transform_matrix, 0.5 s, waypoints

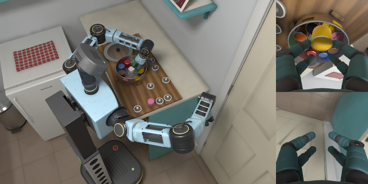R 482 -380 149, 10 0 -99, 0 100 0, 26, tips 19 -21 131, 19 21 131, -19 21 131, -19 -21 131. L 471 168 150, -8 32 -94, -96 -26 -1, 42, tips 19 29 131, 19 -30 131, -19 -25 131, -19 25 130. Base. Camera -180 -681 1337, 35 47 -81, 77 -64 -4
right matrix: -0.995 -0.004 0.103 0.482 -0.004 1.000 0.002 -0.380 -0.104 0.001 -0.995 0.149; gripper: 0.026; thumb: 0.019 -0.021 0.131; index: 0.019 0.021 0.131; middle: -0.019 0.021 0.131; ring: -0.019 -0.021 0.131
left matrix: 0.252 -0.965 -0.077 0.471 -0.909 -0.263 0.323 0.168 -0.332 -0.011 -0.943 0.150; gripper: 0.042; thumb: 0.019 0.029 0.131; index: 0.019 -0.030 0.131; middle: -0.019 -0.025 0.131; ring: -0.019 0.025 0.130
base: 0.000 0.000 0.000

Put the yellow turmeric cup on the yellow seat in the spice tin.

right matrix: -0.995 -0.004 0.104 0.482 -0.004 1.000 0.001 -0.379 -0.104 0.001 -0.995 0.149; thumb: 0.019 -0.021 0.130; index: 0.019 0.021 0.130; middle: -0.019 0.021 0.130; ring: -0.019 -0.021 0.130
left matrix: -0.247 -0.965 0.089 0.446 -0.908 0.263 0.328 0.185 -0.340 0.000 -0.941 0.118; gripper: 0.027; thumb: 0.019 0.027 0.131; index: 0.019 -0.025 0.130; middle: -0.019 -0.024 0.131; ring: -0.019 0.024 0.131
